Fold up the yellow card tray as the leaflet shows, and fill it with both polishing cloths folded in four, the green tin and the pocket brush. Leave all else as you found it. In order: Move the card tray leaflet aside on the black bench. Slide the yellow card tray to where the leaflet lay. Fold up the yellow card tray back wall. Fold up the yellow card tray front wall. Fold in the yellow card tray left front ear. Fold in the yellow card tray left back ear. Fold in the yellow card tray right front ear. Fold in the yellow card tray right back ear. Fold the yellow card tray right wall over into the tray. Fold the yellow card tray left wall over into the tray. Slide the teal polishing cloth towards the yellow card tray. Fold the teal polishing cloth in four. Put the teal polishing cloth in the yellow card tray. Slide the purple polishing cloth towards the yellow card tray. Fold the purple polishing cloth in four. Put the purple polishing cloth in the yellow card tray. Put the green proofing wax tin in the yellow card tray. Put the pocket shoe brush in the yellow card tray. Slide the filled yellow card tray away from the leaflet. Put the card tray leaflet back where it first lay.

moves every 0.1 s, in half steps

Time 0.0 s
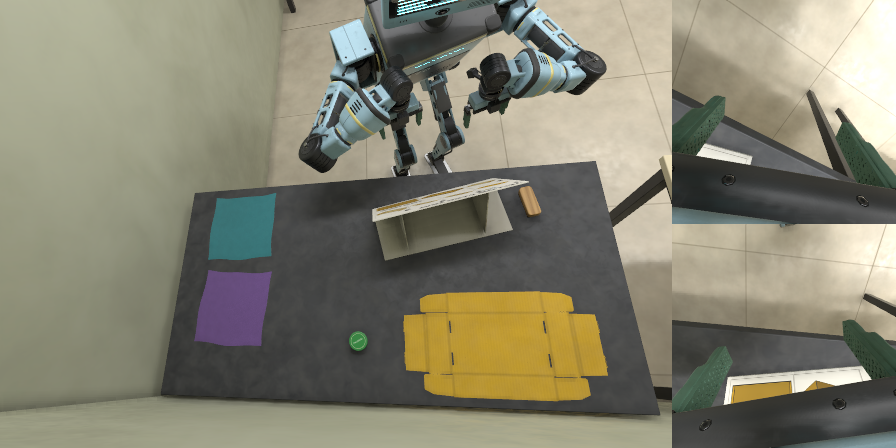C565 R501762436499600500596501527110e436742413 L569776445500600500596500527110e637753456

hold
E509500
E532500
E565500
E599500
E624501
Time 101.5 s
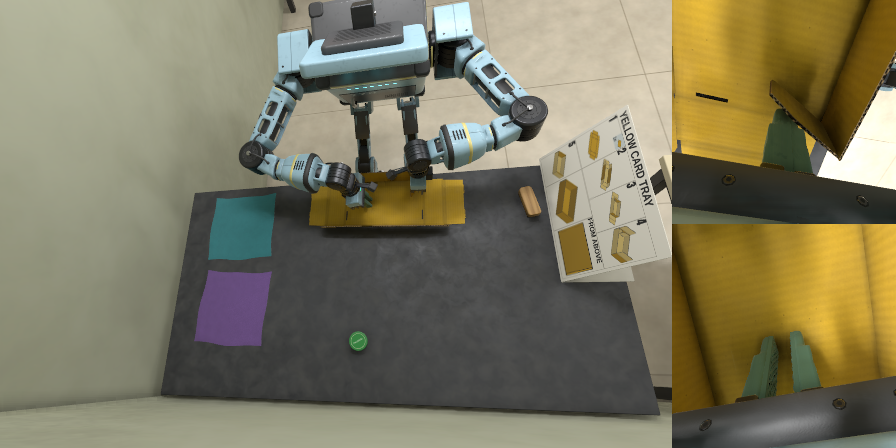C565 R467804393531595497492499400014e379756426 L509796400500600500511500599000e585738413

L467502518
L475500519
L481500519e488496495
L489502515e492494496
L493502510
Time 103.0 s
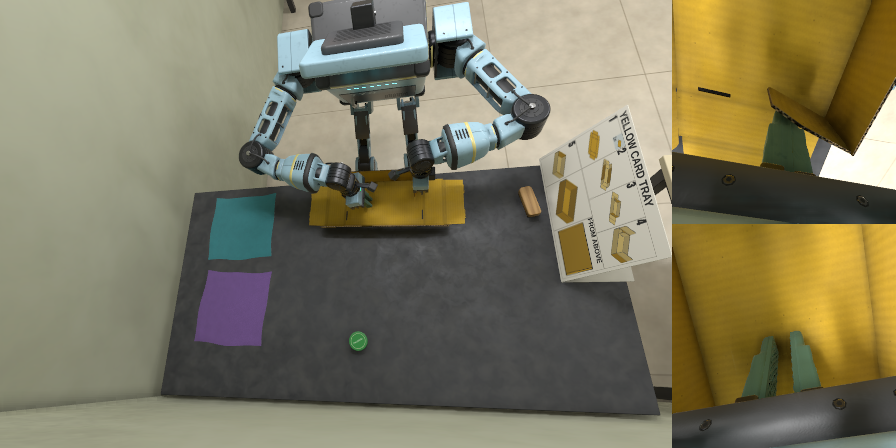C565 R467804393531595497492499400014e379756426 L513796398500600500511500599000e589738414

L548502501
L547502509
L543502514
L527502509
hold
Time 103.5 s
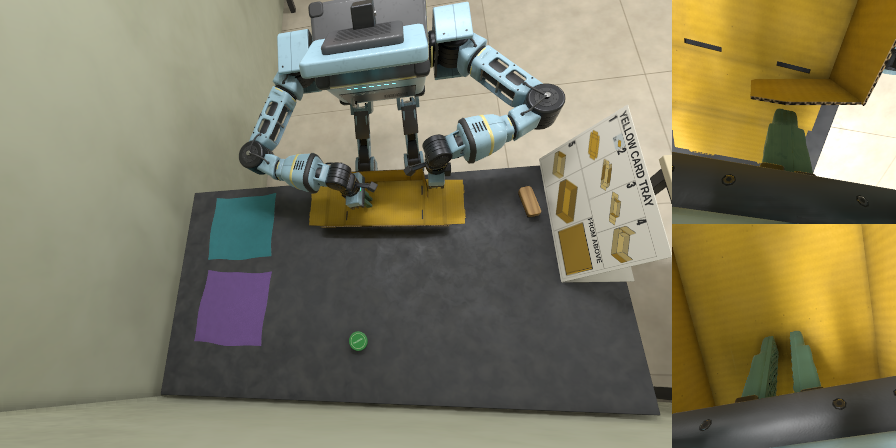C565 R467804393531595497492499400014e379756426 L524796400500600500510500599000e599738421

hold
hold
L503494486
L506486472e502486500
L510476457e498480498
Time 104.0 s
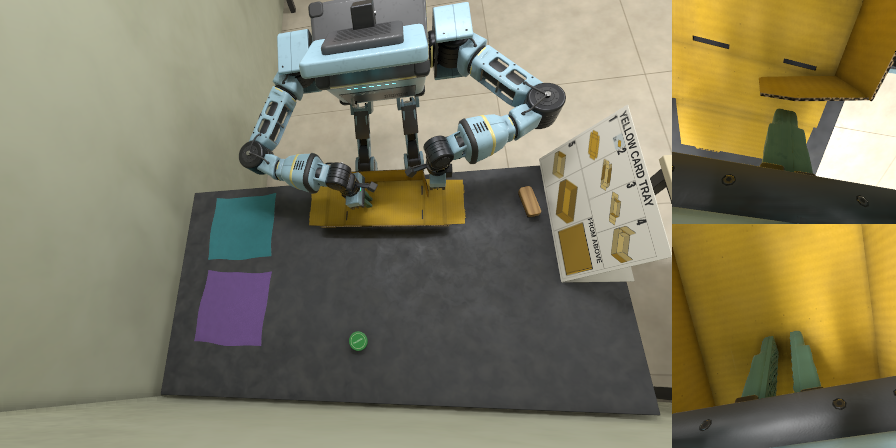C565 R467804393531595497492499400014e379756426 L525794398500600500511500599000e598737421

L513470447
L513470441
L511474439
L504482436
L498490434
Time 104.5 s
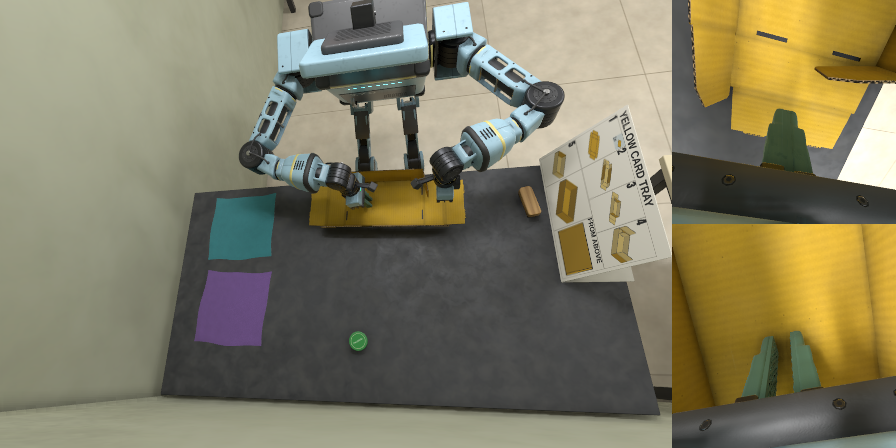C565 R467804393531595497492499400014e379756426 L528787382500600500510500599000e595734419

L492496434
L490498432
L490500432
L490500432
L490500432
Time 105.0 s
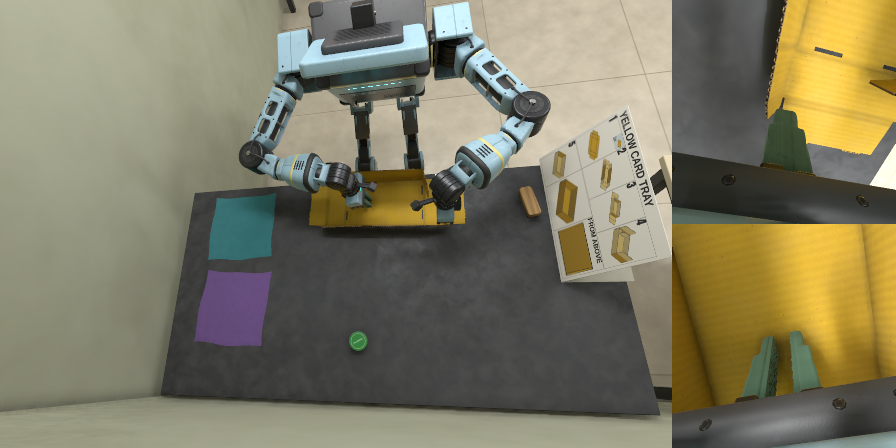C565 R467804393531595497492499400014e379756426 L525786365500600501511499599000e585734413

L492506434
L493526448
L496544468e477514491
L499548484e490514497
L500536494
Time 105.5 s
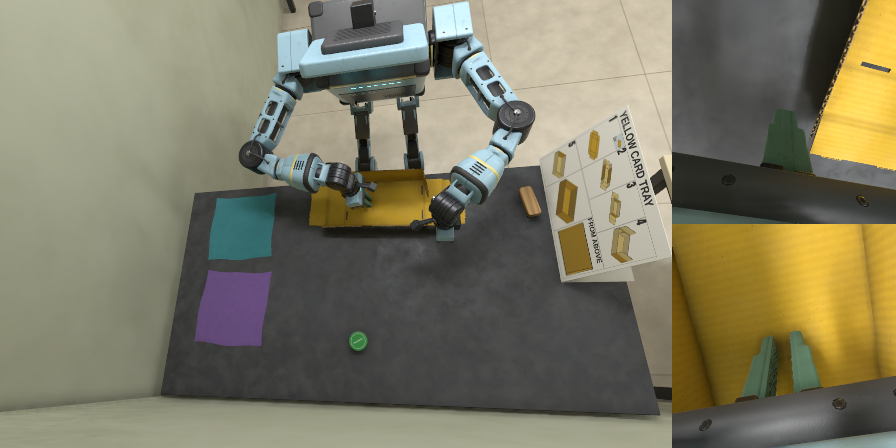C565 R467804393531595497492499400014e379756426 L524793354500600500511500599000e576736409

L500522500
hold
L500502498
hold
L500502500
L505502512
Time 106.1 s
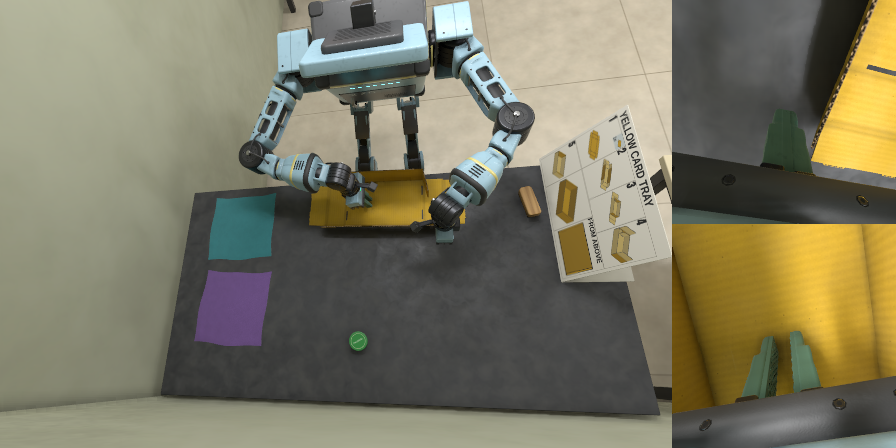C565 R467804393531595497492499400014e379756426 L524796354500600500511500599000e577738409

L509502524
L512502529
L514500533
L510500543
L501502556
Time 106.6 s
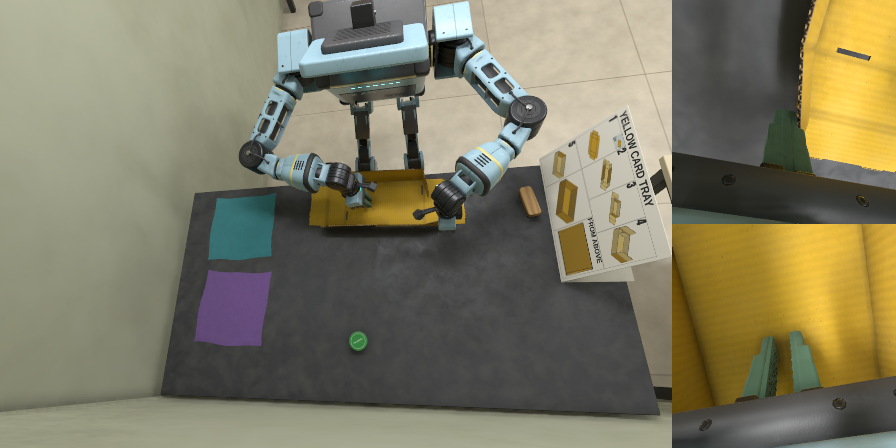C565 R467804393531595497492499400014e379756426 L527796364500600499510501599000e585738413

L486504563
L467502562502500502500
L449502551502500506500
L436502540503500510500
L441502523503500514500
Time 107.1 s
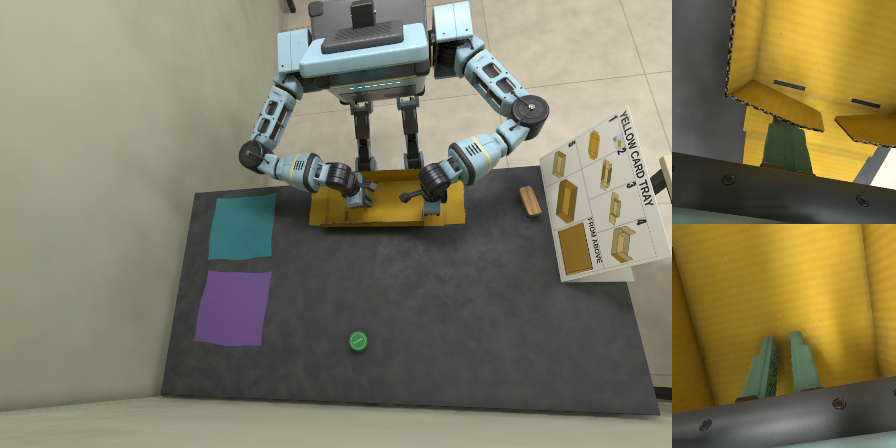C565 R467804393531595497492499400014e379756426 L515796379495600500510500599000e587739414

L451502511503500514500
L458502498503500510500e481502491
L458502492500500508500e475496487
L459500486e469500486
L465500482
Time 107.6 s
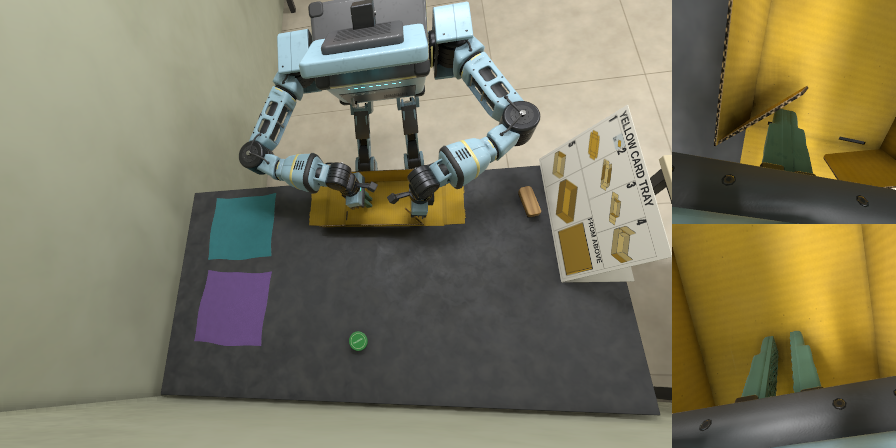C565 R467804393531595497492499400014e379756426 L504796378488599501510500599000e581740411

L471502478
L475502477
L483500481
L491500488
L504502502
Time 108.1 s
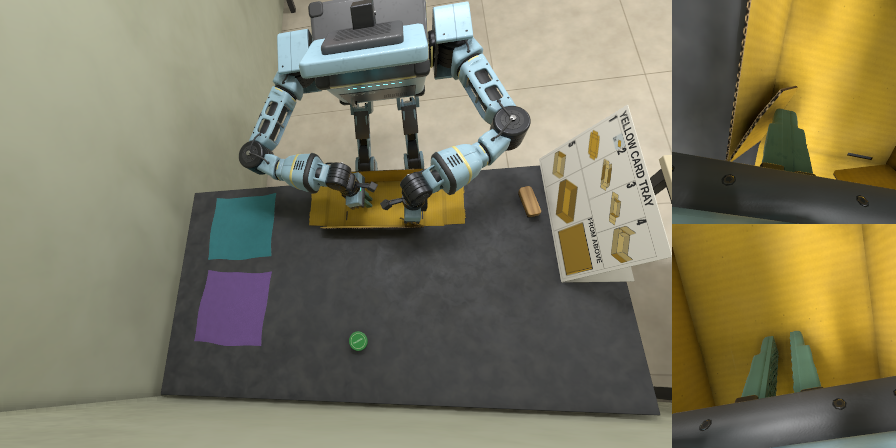C565 R467804393531595497492499400014e379756426 L499796374488599501510500599000e574740408

L517502515
L533502524
L543502524
L549502515502500496500
L548502507502500492500
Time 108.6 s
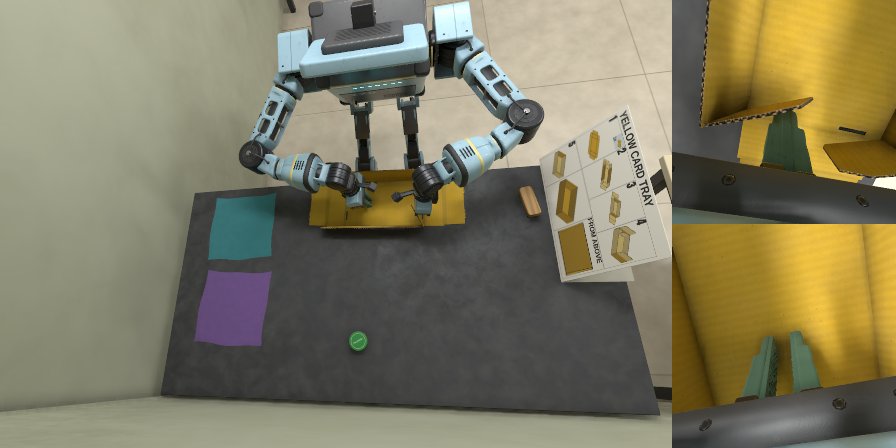C565 R467804393531595497492499400014e379756426 L510796379490599501510500599000e584740412

L548500497499500490500
L547500489499500488500
L549502477499500486500
L549502473499500488500
L531502480
